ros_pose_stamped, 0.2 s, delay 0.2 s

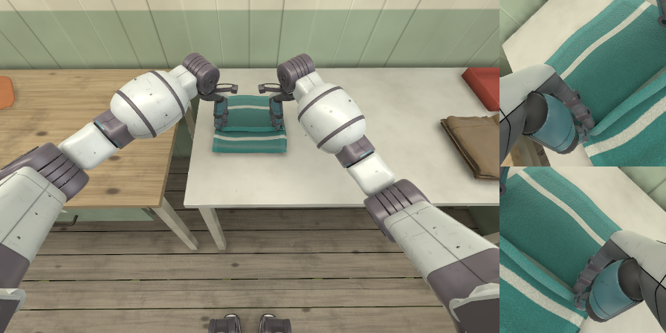R 735 -106 45, -34 -5 -94, 93 13 -34, 0, tips 23 51 152, 30 70 154, 6 67 153. L 736 114 44, -34 5 -94, -93 13 34, 0, tips 19 -53 152, 34 -65 154, 5 -67 154. Base. Head 0 58. Camera 132 0 706, 53 0 -85, 0 -100 0
right_pose: {position: {x: 0.7352, y: -0.1056, z: 0.0448}, orientation: {x: -0.648, y: -0.742, z: 0.131, w: 0.113}}
right_gripper: {position: 0.0000}
right_thumb: {thumb_x: 0.0227, thumb_y: 0.0513, thumb_z: 0.1516}
right_index: {index_x: 0.0305, index_y: 0.0695, index_z: 0.1543}
right_middle: {middle_x: 0.0057, middle_y: 0.0671, middle_z: 0.1533}
left_pose: {position: {x: 0.7363, y: 0.1143, z: 0.0441}, orientation: {x: 0.647, y: -0.743, z: -0.131, w: 0.111}}
left_gripper: {position: 0.0000}
left_thumb: {thumb_x: 0.0193, thumb_y: -0.0526, thumb_z: 0.1517}
left_index: {index_x: 0.0336, index_y: -0.0648, index_z: 0.1542}
left_middle: {middle_x: 0.0052, middle_y: -0.0674, middle_z: 0.1540}
base: {forward: 0.0000, left: 0.0000, turn_left: 0.000}
head: {pan: -0.001, tilt: 1.012}

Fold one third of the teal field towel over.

right_pose: {position: {x: 0.7362, y: -0.1057, z: 0.0388}, orientation: {x: -0.648, y: -0.741, z: 0.135, w: 0.112}}
right_thumb: {thumb_x: 0.0262, thumb_y: 0.0820, thumb_z: 0.1366}
right_index: {index_x: 0.0291, index_y: 0.0483, index_z: 0.1450}
right_middle: {middle_x: 0.0064, middle_y: 0.0584, middle_z: 0.1491}
left_pose: {position: {x: 0.7362, y: 0.1153, z: 0.0372}, orientation: {x: 0.647, y: -0.743, z: -0.133, w: 0.112}}
left_thumb: {thumb_x: 0.0260, thumb_y: -0.0826, thumb_z: 0.1376}
left_index: {index_x: 0.0290, index_y: -0.0441, index_z: 0.1442}
left_middle: {middle_x: 0.0065, middle_y: -0.0556, middle_z: 0.1481}
base: {forward: 0.0000, left: 0.0001, turn_left: 0.000}
head: {pan: 0.002, tilt: 1.012}
